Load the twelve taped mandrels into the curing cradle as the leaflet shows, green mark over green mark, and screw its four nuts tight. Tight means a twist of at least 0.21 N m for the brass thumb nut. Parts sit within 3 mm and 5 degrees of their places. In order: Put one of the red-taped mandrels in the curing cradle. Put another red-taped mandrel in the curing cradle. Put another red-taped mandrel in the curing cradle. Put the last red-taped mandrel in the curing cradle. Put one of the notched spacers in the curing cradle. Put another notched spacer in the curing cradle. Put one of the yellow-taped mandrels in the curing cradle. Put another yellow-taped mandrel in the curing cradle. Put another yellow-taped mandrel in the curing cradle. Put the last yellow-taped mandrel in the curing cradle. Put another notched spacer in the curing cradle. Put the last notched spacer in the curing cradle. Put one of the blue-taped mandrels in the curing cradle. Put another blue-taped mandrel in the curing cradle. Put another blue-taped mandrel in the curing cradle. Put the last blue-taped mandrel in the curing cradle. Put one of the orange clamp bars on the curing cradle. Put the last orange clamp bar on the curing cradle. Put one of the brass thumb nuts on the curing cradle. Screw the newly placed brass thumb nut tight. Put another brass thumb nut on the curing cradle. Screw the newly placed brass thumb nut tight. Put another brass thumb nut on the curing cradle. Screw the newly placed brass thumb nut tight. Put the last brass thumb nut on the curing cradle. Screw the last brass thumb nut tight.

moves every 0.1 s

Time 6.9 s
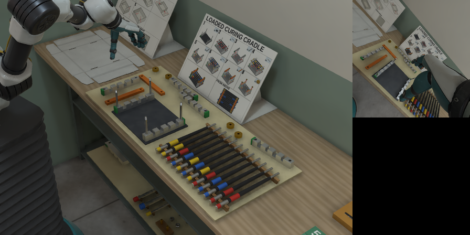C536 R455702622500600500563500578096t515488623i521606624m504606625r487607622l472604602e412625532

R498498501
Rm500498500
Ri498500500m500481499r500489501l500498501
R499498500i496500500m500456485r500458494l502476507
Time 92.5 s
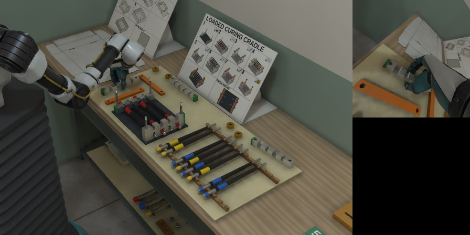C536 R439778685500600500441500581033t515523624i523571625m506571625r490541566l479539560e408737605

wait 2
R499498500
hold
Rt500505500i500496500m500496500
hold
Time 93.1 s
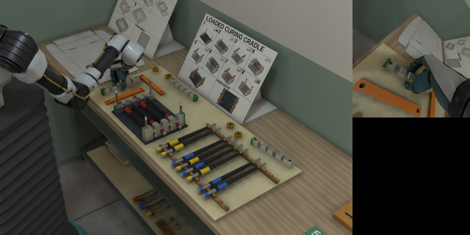C536 R439778685500600500441500581029t515525624i523569625m506569625r490541566l479539560e407737605

Rt500505500i500496500m500496500
Rt500504500i500496500m500496500
Rt500504500i500496500m500496500
Rt500504500i500496500m500496500
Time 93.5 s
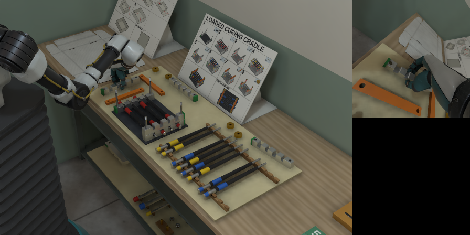C536 R439778685500600500441500581019t515529624i523564625m506564625r490541566l479539560e407737605

Rt500499500i500496500m500496500
Ri500496500m500496500
Rt500502500i501500500m500501500
Rt501511497i500497498m500497498r500500499l500500499
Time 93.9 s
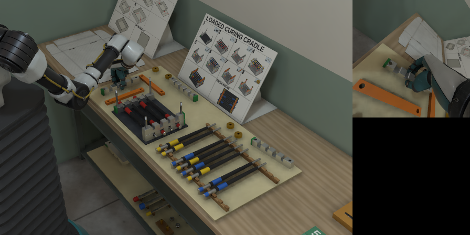C536 R439778685500600500441500581018t515529625i524562625m506562625r490541566l479539560e407737605

Rt502520494i499493497m500493496r500500497l501500497
Rt502524492i498489497m499490496
Rt502522493i498489497r500500497l501501497
Rm499490496r500500497l501500497
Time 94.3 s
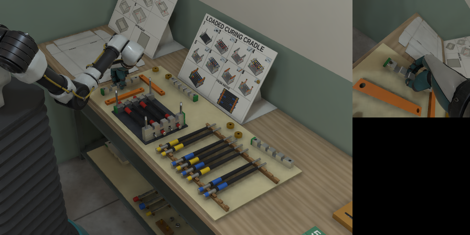C536 R439778685500600500441500581015t515532624i524561625m506561625r491540562l479539556e407737605

Ri498489496l500500498
Rr499500497l500500498
hold
R499497500t502521492r500501497l500501498
R499491500
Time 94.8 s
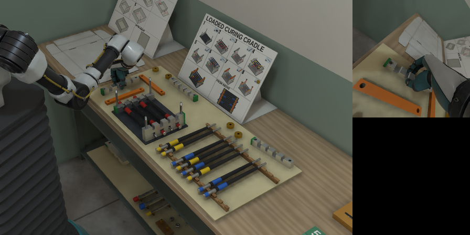C536 R439778685500600500441500581014t515531624i523561625m506561625r490541558l479540553e407737605

R499482499
R499471498r499501498l500501499
R500461496
R504454491501500501500
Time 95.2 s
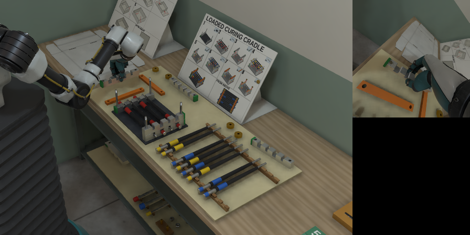C536 R439766684500600501441500581014t515532624i523561625m506561625r490542556l478541552e408736606

R507452484
R513456473501500501500
R517464464501500501500r500501499l500501499
R521479456
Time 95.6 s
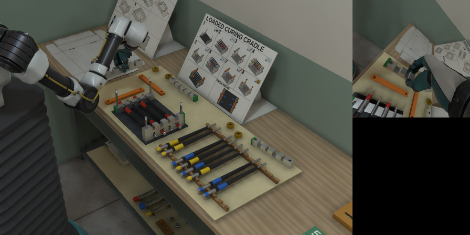C536 R445750673499600503442497581014t515532624i523561625m506561625r490542556l478542551e416736600

R522490453501500501500
R520497456
R517498462
R513498472500500501500
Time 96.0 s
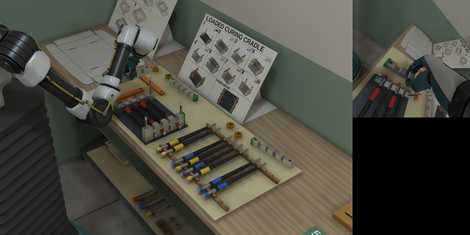C536 R454749656498600503442496581014t515532624i523561625m506561625r490543556l478542551e430737580

R508498481
R504498490
hold
hold
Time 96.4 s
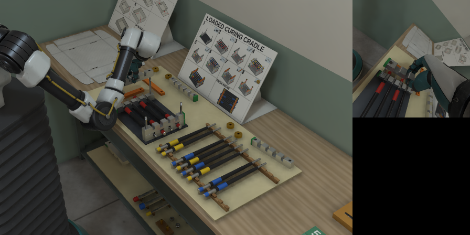C536 R456750652498600503442496581014t515532624i523561625m506561625r490543556l478542551e434736573

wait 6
R499499499
R499501499501499501500
R500503499
R500503499
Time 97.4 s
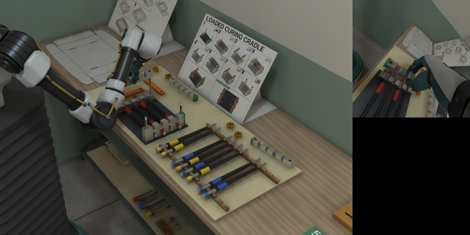C536 R456751652497600504441495581014t515532624i523561625m506561625r490543556l478542551e435736572

R499503499
R498504499
R498504500
R499504500
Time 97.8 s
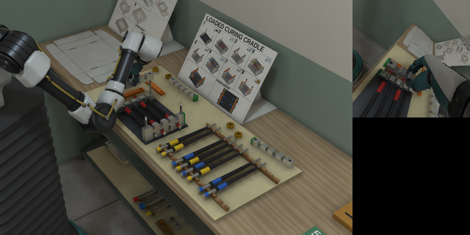C536 R456753652496600504441495581014t515532624i523561625m506561625r490543556l478542551e434736571

R499504500
R499504499
R498502499
hold
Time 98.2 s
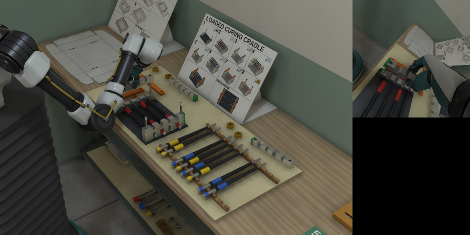C536 R456755652496600504441495581014t515532624i523561625m506561625r490543556l478542551e433737571

R499498500
R499498500
Rt501521493
R498501500499500499500
R498507501498500498500
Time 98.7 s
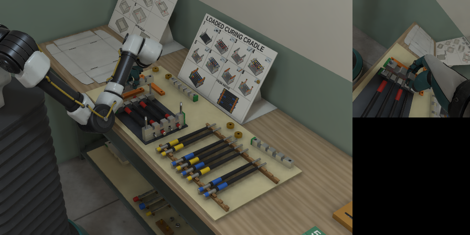C536 R456757652497600503441496581014t515531624i523561625m506561625r490543556l478542551e433737571

R497513501497500497500
R498517501
R498517500498500499500
R499516500
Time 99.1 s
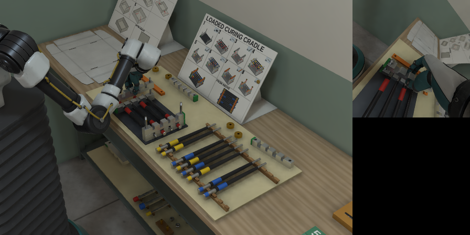C536 R456764652499600500441500581015t515531624i523561625m506561625r490543556l478542551e429740573

R499515500
R499513500
R498509500
R498505500
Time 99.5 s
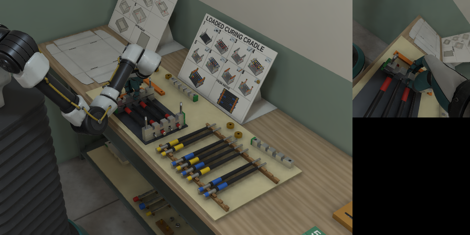C536 R456770652499600500441500581015t515531624i523561625m506561625r490543556l478542551e426741574

R498502499
R499500500
R499499500
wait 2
Rt501511497i499495498m500495498
Rt501500500i500500501m500499500
Rt500498500i500502500m500502500
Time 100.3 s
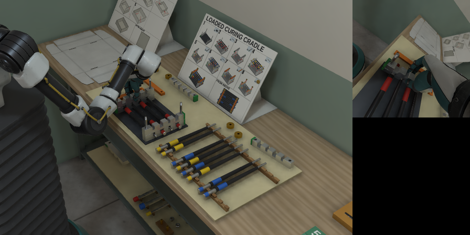C536 R456770652499600500441500581016t515530624i523562625m506561625r490543556l478542551e426741574

Rt500496500i500504500m500504500
Rt500496500i500504500m500505500
Ri500503500
Ri500502500r500500503l501498503
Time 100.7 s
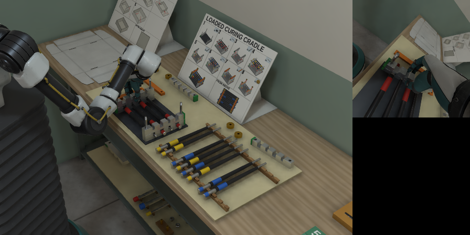C536 R456771652499600500441500581025t515526624i523566625m506566625r490543556l478542551e426741574

Ri500502500m500501500r500499503l500499503
Rm500501500r500498507l501498506
Rr500499503l500499504
R499499500r500500502
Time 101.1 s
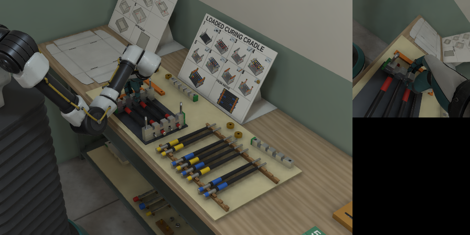C536 R456771652499600500441500581027t515525624i523568625m506568625r490541562l478540556e426741574

Rr500500502l500500502
hold
R499494500r500500502l501500502
R498487499r500500502
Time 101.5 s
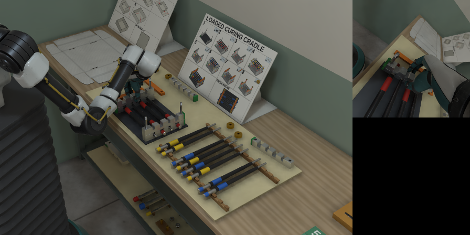C536 R456770652499600500441500581027t515525624i523568625m506568625r490541564l478540558e426741574

R499482499r500500502
R499482499l500499501
R498487500r500499501
R498493500
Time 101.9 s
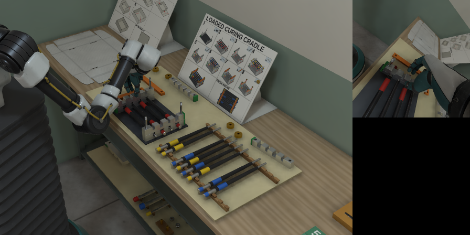C536 R456764652500600500441500581027t515525624i523568625m506568625r490541565l478539560e428740574

hold
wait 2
Rt500499500i500502500
Rt500491501i499511502m499493496
Rt500478502i497525502m499479477
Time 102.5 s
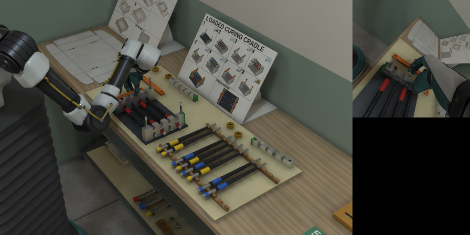C536 R456764652499600500441500581030t515523625i523571626m506566624r490540566l478539560e428740574

Rt500469500i496532499m500477461
Rt500472497i494526496m501487460
Ri494513496m501496473
Ri496505498
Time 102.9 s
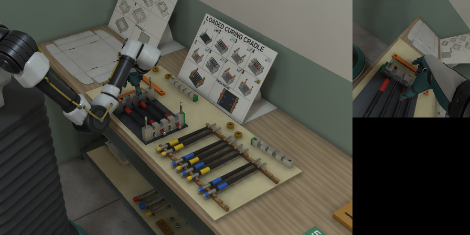C536 R456764652499600500441500581068t515491624i517604624m506544579r490540566l478539560e428740574

Rt500497499
hold
hold
R501489497t500517502i500488502
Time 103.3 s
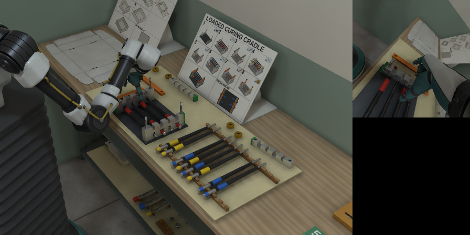C536 R456764652499600500441500581071t515488623i515606624m506543575r490540566l478539560e428740574

R504479493
R511474484t500514501i500488501
R519475475t500509500i500489500
R526480467t500510500i500489500
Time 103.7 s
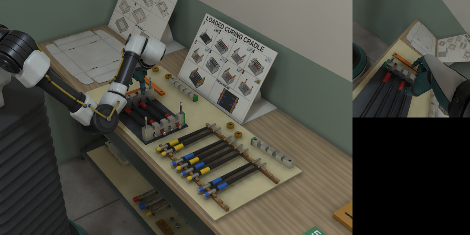C536 R462754644500600500441500581043t515507625i515588626m506543575r490540566l478539560e436735567

R530485462501501500500t500511500i500489500
R531490459t500510500i500489500
R532493459500500500500t500508500i500489500
R532495459t500508500i500488500
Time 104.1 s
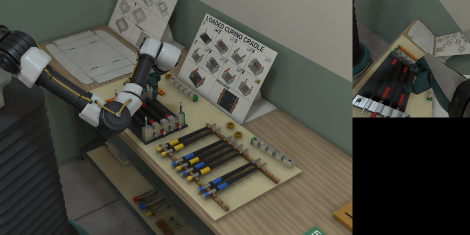C536 R476751628500600500441500581024t515519625i515574626m506543575r490540566l478539560e449720547

R533497459t500510500i500487500
R533498458t500511500i500494500
R532499459t500506499i500494499
R532501459t500502499
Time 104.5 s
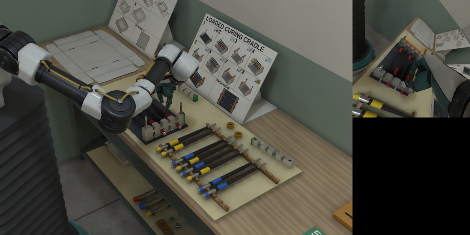C536 R490751611500600501441500581009t515530625i515564625m506543575r490540566l478539560e456703533

R532505460500501500500t501506498i501491498m500501498r500500499l501501499
R530514462t500502500i500499500m500501500r500500501l501500500
R525523467t501506499i501495499m500500499r500500499l500500499
R515530479t500497501i500503501m500500501r500500501l500500501
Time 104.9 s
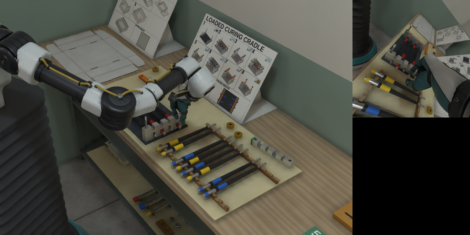C536 R502758596500600501442499582003t516534624i516559624m506544574r490540565l479539559e457698530

R507532490t499498501i499502501
R501527498
R498520500
R498509501
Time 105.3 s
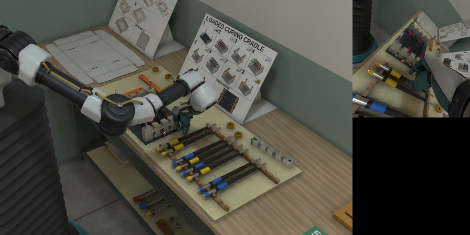C536 R503769595499600501442499581007t515531625i515562626m506544574r490540566l479539560e454707534

R498502500
R499498500500500499500
hold
hold
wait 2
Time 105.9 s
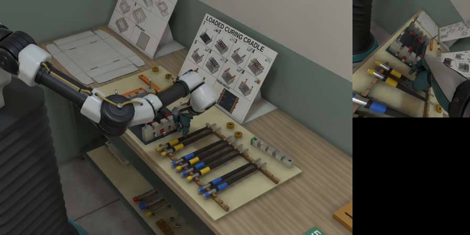C536 R503769595500600501442500581007t515531625i515562626m506544574r490540566l479539560e454707534

R499504500
R499511500499500500500
R499515500
R499515500
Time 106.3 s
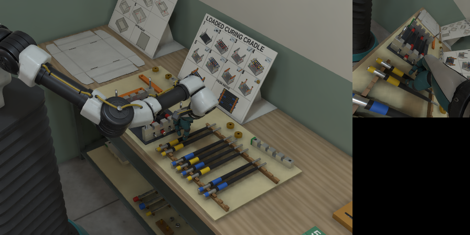C536 R503774595500600500442500581007t515531625i515562626m506544574r490540566l479539560e453711537

R499511500
R498506500
R499501500
Rt501500500
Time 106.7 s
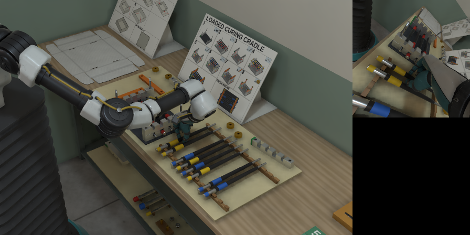C536 R503777595500600500442500581006t515531625i515562626m506544574r490540566l479539560e453713539

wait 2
Rt500506500i501494500
hold
Rt500501500i501494500
Rt500504498i500496498l500500499
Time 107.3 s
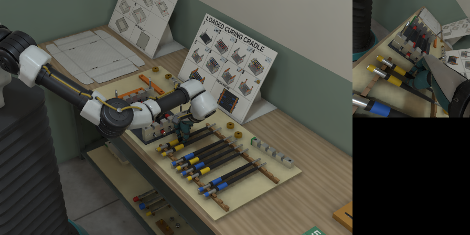C536 R503777595500600500442500581003t515533625i516559626m506544574r490540566l479539560e453713539

Rt501510497i501491497m500500498r500501498l500500498
Rt502515495i502488495m500500497r500500497l501500497
Rt501515495i502487495r500500497
Rm500500497r500500497l501501497
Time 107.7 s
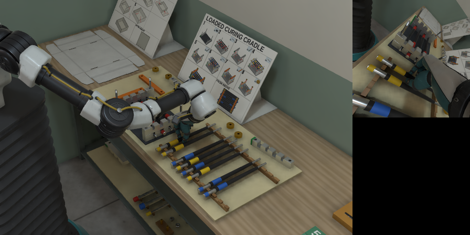C536 R503778595500600500442500581001t515535624i516558625m506544572r490540564l479539557e452713539

Rm500500497r500500497
Rm500500497r500500497l500500498
Rm500500497r500500497l500500498
hold
Rm500500497r500501497l500501498
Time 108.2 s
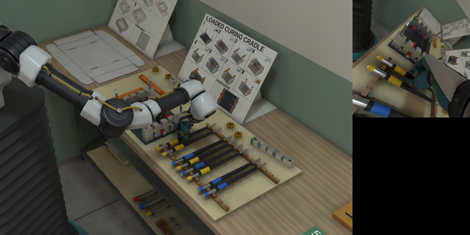C536 R503778595500600500442500581001t515535624i516558625m506544568r490540560l479540554e452713539

R498496500
Rm500500497r500501498l500501498
hold
Rm500500497r500501499
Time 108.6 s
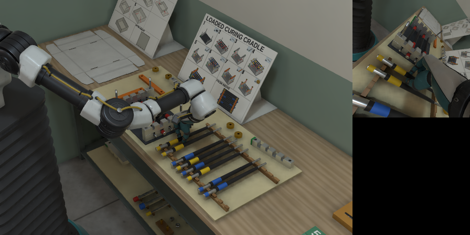C536 R503777595500600500442500581001t515535624i516558625m506544565r490541557l478541552e453713539

hold
R499496500
R498490500t502514496m500501499r499501499l500501499
R499481500500501500500
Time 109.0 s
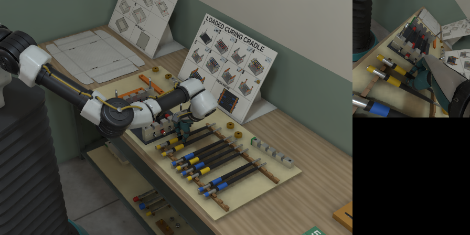C536 R503775595500600500442500581001t515535624i516558625m507545562r490542556l478542551e453712538

R500470501500504500500
R501462503500509500500
R503459510500514500500
R506460517500517500500
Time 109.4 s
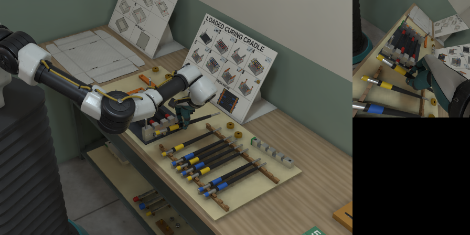C536 R505761598500600499454500589002t515535624i516558625m507545562r490542556l478542551e455702531

R508464523501519500500
R510469526501519500500
R509475527500519500500
R509479529500519500500
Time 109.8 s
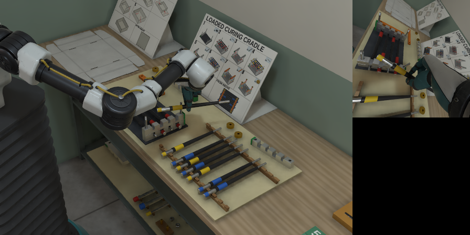C536 R509750609500600500480500598002t515535624i516558625m507545562r490542556l478542551e457699532

R507482529500519499500
R505485531500519499500
R502487531500519499500
R500490531501518500500
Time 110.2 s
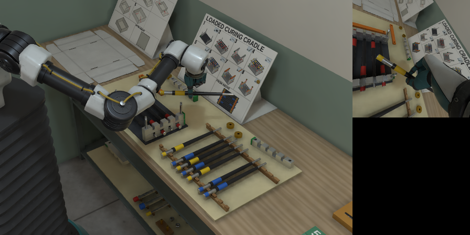C536 R511745621500600500507500600001t515535624i516558625m507545562r490542556l478542551e456708541

R495492531501518500500
R490494531500519500500
R484495528500519499500
R478497525500519499500
